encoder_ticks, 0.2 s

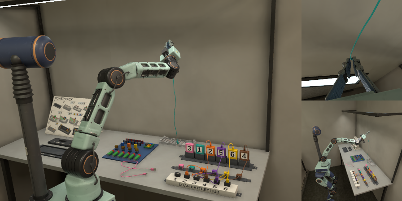R joints -8 33 -20 67 135 56 24, 803 119 1513, 74 56 38, -29 77 -57, 10. Torso joints 362. Base. Camera -588 -906 1644, 73 63 -26, 64 -77 -6
1954,2418,1818,2816,3585,2685,2319,10,362,0,0,2048

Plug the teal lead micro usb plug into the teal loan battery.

1954,2418,1818,2815,3585,2685,2319,0,362,0,0,2048
